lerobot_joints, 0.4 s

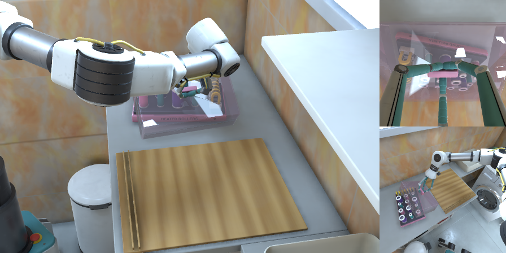R joints 92 85 -106 92 -60 57 53, 517 -380 954, 26 48 -84, -55 79 27, 9, tips 0 -5 199, 5 3 199, -19 11 199. Torso joints 386. Base. Camera -328 -1226 1678, 58 57 -58, 71 -71 0
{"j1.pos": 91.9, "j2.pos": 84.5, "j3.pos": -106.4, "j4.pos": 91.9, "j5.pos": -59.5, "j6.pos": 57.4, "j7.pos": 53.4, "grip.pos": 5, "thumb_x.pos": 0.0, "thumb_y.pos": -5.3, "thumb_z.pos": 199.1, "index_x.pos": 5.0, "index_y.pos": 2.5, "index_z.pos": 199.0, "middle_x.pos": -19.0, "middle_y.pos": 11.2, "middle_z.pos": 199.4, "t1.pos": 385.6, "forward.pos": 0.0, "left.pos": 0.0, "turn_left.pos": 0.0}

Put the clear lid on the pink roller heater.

{"j1.pos": 99.6, "j2.pos": 78.3, "j3.pos": -102.8, "j4.pos": 92.8, "j5.pos": -72.7, "j6.pos": 71.4, "j7.pos": 70.0, "grip.pos": 0, "thumb_x.pos": 0.0, "thumb_y.pos": 1.5, "thumb_z.pos": 196.5, "index_x.pos": -4.0, "index_y.pos": -2.6, "index_z.pos": 195.0, "middle_x.pos": -9.7, "middle_y.pos": 5.6, "middle_z.pos": 196.8, "t1.pos": 385.7, "forward.pos": 0.1, "left.pos": -0.1, "turn_left.pos": 0.0}
